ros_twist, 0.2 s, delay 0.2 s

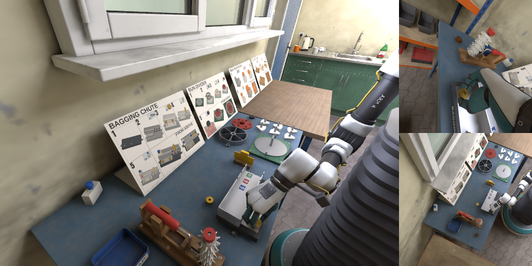R 430 -312 49, 0 0 -100, 94 -35 0, 20, tips 17 30 124, 24 65 125, 6 66 125, -10 43 56, -22 42 51. Base. Camera 798 -218 586, -59 -59 -55, -73 69 4

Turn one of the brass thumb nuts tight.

twist: {linear: {x: -0.003, y: -0.005, z: -0.002}, angular: {x: 0.01, y: 0.04, z: 1.81}}
gripper: {position: 0.035}
thumb: {thumb_x: -0.003, thumb_y: -0.030, thumb_z: 0.001}
index: {index_x: 0.000, index_y: 0.019, index_z: -0.002}
middle: {middle_x: -0.001, middle_y: 0.012, middle_z: 0.000}
ring: {ring_x: 0.001, ring_y: -0.009, ring_z: 0.014}
little: {little_x: -0.003, little_y: -0.001, little_z: 0.010}
cmd_vel: {linear: {x: 0.000, y: 0.000}, angular: {z: 0.00}}
